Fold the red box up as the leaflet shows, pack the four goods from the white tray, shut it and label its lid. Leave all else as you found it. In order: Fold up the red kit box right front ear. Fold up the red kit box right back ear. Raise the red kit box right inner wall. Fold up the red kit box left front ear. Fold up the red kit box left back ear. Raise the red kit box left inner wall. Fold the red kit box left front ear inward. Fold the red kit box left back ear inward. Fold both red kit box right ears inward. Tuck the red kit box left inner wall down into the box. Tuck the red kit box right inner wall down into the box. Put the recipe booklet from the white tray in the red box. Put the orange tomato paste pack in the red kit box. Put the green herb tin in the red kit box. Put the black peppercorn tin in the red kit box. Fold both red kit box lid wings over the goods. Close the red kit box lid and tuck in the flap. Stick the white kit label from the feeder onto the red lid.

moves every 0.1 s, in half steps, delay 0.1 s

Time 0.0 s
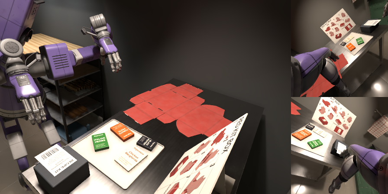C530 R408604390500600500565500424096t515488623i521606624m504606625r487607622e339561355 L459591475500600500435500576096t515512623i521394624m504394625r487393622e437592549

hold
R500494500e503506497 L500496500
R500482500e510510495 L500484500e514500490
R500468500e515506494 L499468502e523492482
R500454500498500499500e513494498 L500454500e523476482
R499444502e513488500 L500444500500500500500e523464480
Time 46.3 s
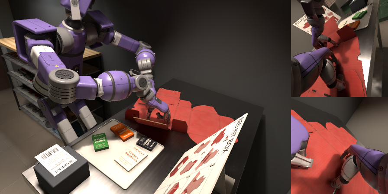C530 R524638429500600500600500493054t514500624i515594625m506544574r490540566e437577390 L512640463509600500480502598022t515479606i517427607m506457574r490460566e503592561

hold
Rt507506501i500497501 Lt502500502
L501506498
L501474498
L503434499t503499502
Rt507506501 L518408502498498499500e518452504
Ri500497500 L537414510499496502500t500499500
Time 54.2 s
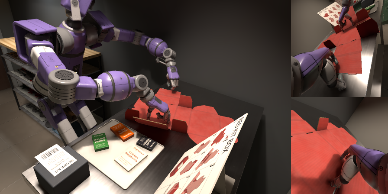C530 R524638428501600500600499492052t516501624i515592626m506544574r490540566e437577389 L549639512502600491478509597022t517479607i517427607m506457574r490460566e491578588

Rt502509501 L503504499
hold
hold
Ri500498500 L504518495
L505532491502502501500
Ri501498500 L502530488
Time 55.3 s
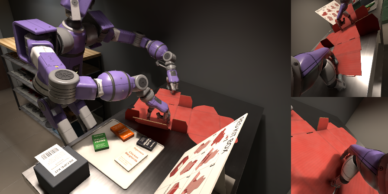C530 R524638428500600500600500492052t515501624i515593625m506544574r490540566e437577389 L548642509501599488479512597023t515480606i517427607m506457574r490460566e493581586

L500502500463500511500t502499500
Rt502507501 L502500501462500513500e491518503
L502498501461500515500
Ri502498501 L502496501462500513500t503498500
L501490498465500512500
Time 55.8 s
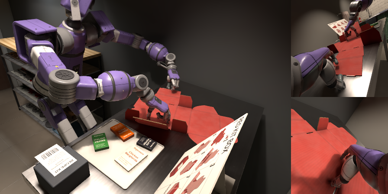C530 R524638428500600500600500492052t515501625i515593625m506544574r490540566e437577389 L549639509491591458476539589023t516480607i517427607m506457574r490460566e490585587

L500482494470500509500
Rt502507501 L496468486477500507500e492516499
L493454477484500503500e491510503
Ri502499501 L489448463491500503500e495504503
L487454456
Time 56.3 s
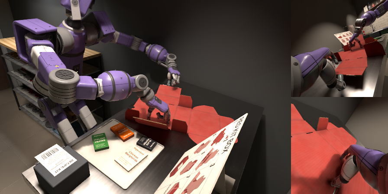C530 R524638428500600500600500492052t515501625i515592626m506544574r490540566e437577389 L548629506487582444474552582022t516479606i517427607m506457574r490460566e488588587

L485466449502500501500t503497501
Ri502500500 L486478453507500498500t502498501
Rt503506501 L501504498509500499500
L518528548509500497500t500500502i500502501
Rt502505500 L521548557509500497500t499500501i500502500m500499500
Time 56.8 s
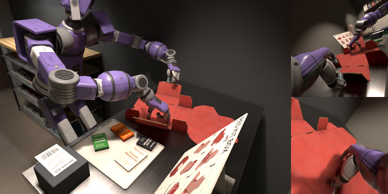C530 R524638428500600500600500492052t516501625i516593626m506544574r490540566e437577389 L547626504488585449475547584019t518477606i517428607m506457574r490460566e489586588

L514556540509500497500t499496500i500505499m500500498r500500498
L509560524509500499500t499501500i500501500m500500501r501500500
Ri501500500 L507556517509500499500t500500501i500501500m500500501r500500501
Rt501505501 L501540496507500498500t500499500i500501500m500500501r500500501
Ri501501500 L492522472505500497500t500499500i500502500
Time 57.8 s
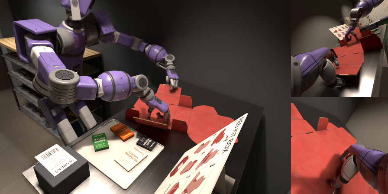C530 R524638428500600500600500492052t515501625i515593626m506544574r490540566e437577389 L545634502491590457479541589011t517473606i518437606m506457571r490459564e490587587

L487426464516512490500t501496499i500501500m500500497r500500497
Rt501504500 L486436460520514490500t502493498i500501500m500500497r500500497
L485448457522514490500t502495497i500499500m500500497r500499497
L485460457521512492500t501494497i500501500m500500497r500499498
L485466455519510494500m500500497r500499498
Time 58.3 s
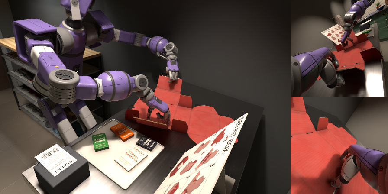C530 R524638428501600500600499492053t515500624i515593625m506544574r490540566e437577389 L542619494496596474493526596009t516471607i518438606m506457567r490457559e495580583

L480462434523508493500i500502499m500500497r500499498
L472458407528508492500t502495497m500500497r500500498e552484425
Rt502504501i501502500 L464470385530510491500m500500497e558484401
L463488381528510492500t502495498m500500498
L472500405518506496500t501498499i499498501m500501501r500501501
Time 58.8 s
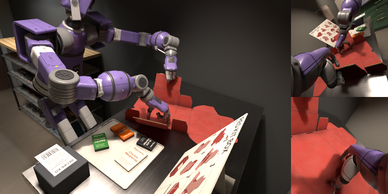C530 R524638428500600500600500492053t515501624i515593625m506544574r490540566e437577389 L535611472502600497503503600008t516470606i518440605m506455565r490457556e507577563

L486496441t501500499i499497502m500499503r500502505
L497464472t501501499i499496502m500501505r500503509
L500434487i499497502m500501504
L501440496m500501504r500501505
L503474499
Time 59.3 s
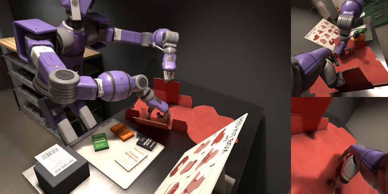C530 R524638428500600500600500492053t515501624i515594625m506544574r490540566e437577389 L532601464503600500504500600011t517471606i517435608m506455571r490460565e511573555

L504496499m500500502
hold
Lm500501501
Ri500501500 Lm500501501
R497522501t502501501i500504500 L497504503
R499508510500494500500t502495501i500511499 L474512521
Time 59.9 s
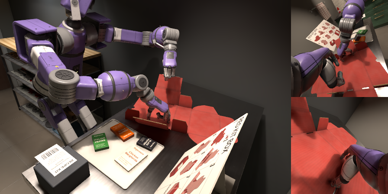C530 R524638429500600500600500492053t515501625i515594626m506544574r490540566e437577389 L532600465502600500503500600011t517471606i517435608m506457574r490460566e511573555

R503496522500486500500t503492499i500517496 L449524540499504497500
R505492535498478499500t504491498i500509497 L436540548497510495500e472510571
R509488543499476497500t503494498i500502500 L435552550498514493500
R510492545501474498500t499494499i500498501 L438562547499518491500
R511500544500474500500t498496499 L441566544499518491500
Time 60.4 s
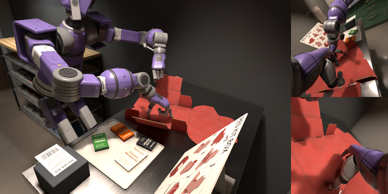C530 R526636437500600500599500510070t518490623i515607623m506544574r490540566e440576392 L518611476508600498512501599011t517471606i517435608m506457574r490460566e504576571

R511498544500474500500 L442564542499518491500
R509500543500474500500 L444562543499518491500
R506512527500484500500t499499500e513500511 L463538528499512496500
R501528509500494500500e506508506
R501536498
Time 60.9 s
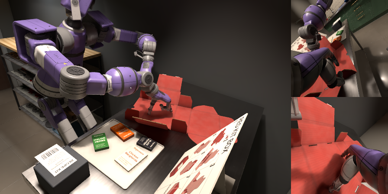C530 R528638445500600500596500527072t515488623i515606624m506544574r490540566e444576395 L507622484513599496524501597011t517471606i517435608m506457574r490460566e497578581

R501532498
R498530499
R497532497t500503501 L503504499
hold
Rt501505502
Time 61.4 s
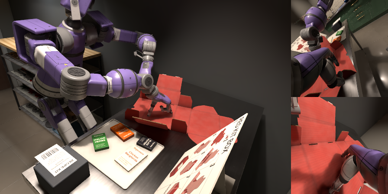C530 R528639445501600500596499527075t514485622i514605624m506544574r490540566e445577396 L507622483513599496523501597011t517471606i517435608m506457574r490460566e497578581

Ri502501500
Rt501506502
Rt502506502
Rt502506502i502501500
Rt502507502 L504500499
hold
Rt502508502
Rt502508503 L505502497
Rt501509503i502500500
hold
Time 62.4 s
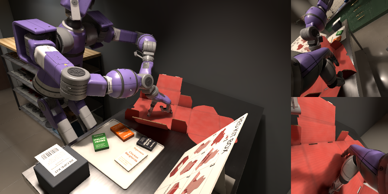C530 R528639445501600500596499527074t515486622i515606624m506544574r490540566e445577396 L507622483513599496523501597011t517471606i517435608m506457574r490460566e498579581

Rt501510502 L504510499
Rt502510503 L504530501
L504546501
Rt502511503 L504550501
Rt501510503 L502540501
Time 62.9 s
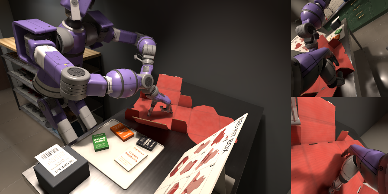C530 R528639445500600500596500527074t515486622i515607623m506544574r490540566e445577396 L508629484513599496523501597011t517471606i517435608m506457574r490460566e497581581

Rt501509502i502499501 L502522501
hold
Rt501508502i502498501
Rt501507501 Lt500495500i500505500
hold
Rt501506501 Li501505500
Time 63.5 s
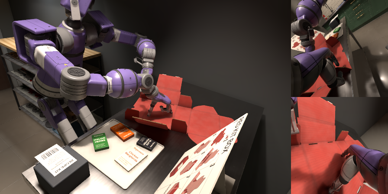C530 R528639445500600500596500526074t515486622i515607623m506544574r490540566e445577396 L507632484513599496523501597007t517469606i518437608m506457574r490460566e496582581

R498532499 Li501506500
Ri501497501 Lt500503500
Ri501496501 Lt500504500i500506500
Li500506499
Ri502495502 Lt500498499i500502498
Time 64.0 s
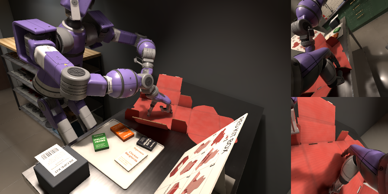C530 R528639445500600500596500527075t515485622i515607623m506544574r490540566e445577396 L507632484513599496523501597004t517470606i519445609m506457574r490460566e496582581

Ri502493502 Lt501489496i502507495m500500498r500500498
Rt501507502i502492503 Lt500496500i500502500m500500501r501500500
Ri502490503 Li499499501m500500501
Ri502489503 Lt501492496i500505497m500500499r500500499
Ri502489503 Lt502483490i503513490m500500497r500500497
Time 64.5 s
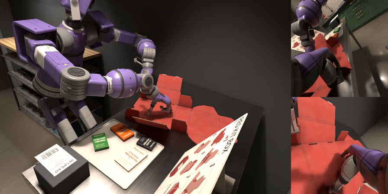C530 R528639445501600500596499527075t515484621i515606624m506544574r490540566e445577396 L507632484513599496523501597000t517466606i519449607m506456574r491460566e496582581

Ri502488503 Lt503479487i504517487
Ri502487504 Lm500500497r500500497
Rt500508502i501486504 Lt503478486i504519486m500500497r500500497
L512496496501502503500m500500497e506494494
L528482490503504505500m500500497r500500497e516490482
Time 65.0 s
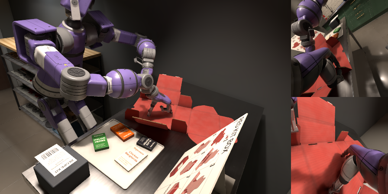C530 R528639445501600500596499527074t515484621i515604624m506544574r490540566e445577396 L508631483513599496524501597000t517464606i520450606m506455570r490460561e497582581

Ri502487503 L547474486504504508500m500500497
L558478483504504508500m500500497r500499497
L563488481504504508500
L564500479504504508500i504518484m500500497
L564512479504504508500m500500497r500499499
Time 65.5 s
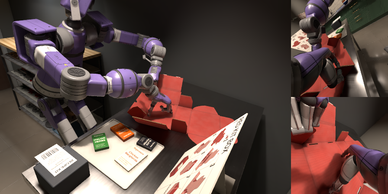C530 R528639445501600500596499526074t515485622i515605624m506544574r490540566e445577396 L519626480505600498529500596000t518465606i520451607m506454566r490459557e502581572

L563524481502504507500
L559534481502502507500
L552542483504502508500i504518485m500501499r499499499
Ri503487503 L540538488504500506500t501488493i502510493r500499500
L521526494t500501500i500501500m500500501r500501500
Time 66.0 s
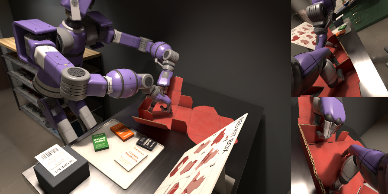C530 R529639445501600500596499526074t515485622i515605624m506544574r490540566e445577396 L531632476498600500531500595000t519464606i520451606m506455563r490457556e506585561

L509514499500500500500i500499500m500499501r501501501
Lt500502500
Lt500503500i500498500
Lt500503500i500497500
Lt499508502i498488501m500500502r500501503
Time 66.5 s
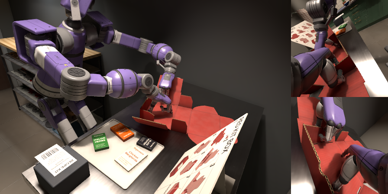C530 R529639445501600500597499526074t515485622i515605624m506544574r490540566e445577396 L532633475499600500531500595002t519468606i520448606m506454563r491458557e506585560

Lt498509502m500503506r499501505
Lt498506500m500503510r499501506
Lt499499499r500500506
Rt499507501 L503480499i500498500r500500504
L503438499
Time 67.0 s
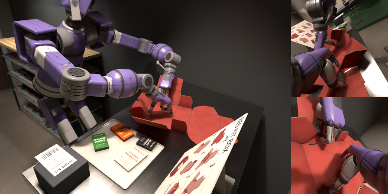C530 R529639445501600500597499526074t515485622i515605624m506544574r490540566e445577396 L532632476498600500531500595012t517474606i518437608m506457574r490460565e506585560

L518418496499498497500r500500501e512460496
L544432487499496491500t500498500i500499500
Rt499508502 L572460479496496486500
L591486473493494483500
L602500471492494480500
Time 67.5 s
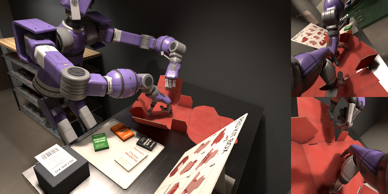C530 R529639445501600500597499526074t515485621i515605624m506544574r490540566e445577396 L544618472507600497528501596010t517471606i518435608m506457574r490460566e509579555

L602506471492492479500
L595512472492492479500
Rt498508502 L587522474494494481500
L563524481497496484500
L537516489
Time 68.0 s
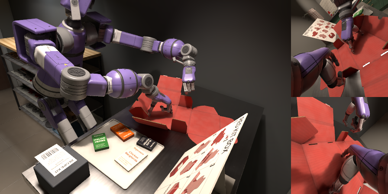C530 R529639445501600500597499526074t515484621i515604624m506544574r490540566e445577396 L566621465522597493523502597010t517471606i518435608m506457574r490460566e511579541

L516508495497498495500
L507504498
hold
hold
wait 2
L502506501
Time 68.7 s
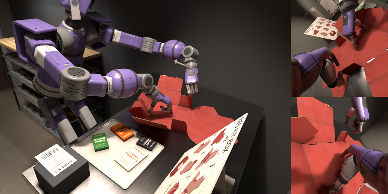C530 R529639445501600500597499526074t515485622i515604624m506544574r490540566e445577396 L568621465525597492522503597010t517471606i518435608m506457574r490460566e511580541

hold
L503504499
Ri503487504
hold
hold
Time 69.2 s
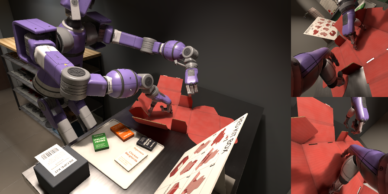C530 R529639445501600500597499526074t515485622i515604624m506544574r490540566e445577396 L568622465525597492522503597010t517471606i518435608m506457574r490460566e511580541

Ri503487503
hold
hold
Rt498508501
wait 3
Rt498508502 L503506499
L503522499
L503540497502502501500e497510495
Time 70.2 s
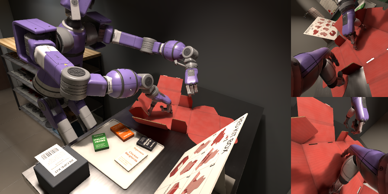C530 R529639445501600500597499526074t515484621i515604624m506544574r490540566e445577396 L568623465525597492522503597010t517471606i518435608m506457574r490460566e511581541

Rt497509502 L504550495e496512492
Rt497508502 L502548494500502500500
L501532496
hold
hold
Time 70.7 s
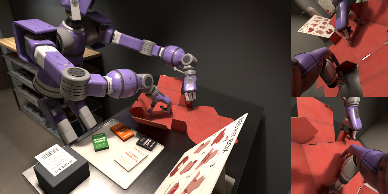C530 R529639445501600500597499526074t515485621i515604624m506544574r490540566e445577396 L568632464525597492524502597010t517471606i518435608m506457574r490460566e511583539

Lt500497500i500503500
Lt500495500i500505500
hold
Lt500497500i500505500
Li501505500
Lt500501500i501505500
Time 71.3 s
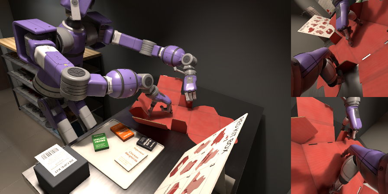C530 R529639445501600500597499526074t515485622i515604624m506544574r490540566e445577396 L568632464525597492524502597003t517466607i518441608m506457574r490460566e511583539

L503504499t500503500i501505500
Li500505500
Lt500498499i500501499
Lt501489495i501507495m500500498r500500498
Lt500496500i500502500m500500501r500500501
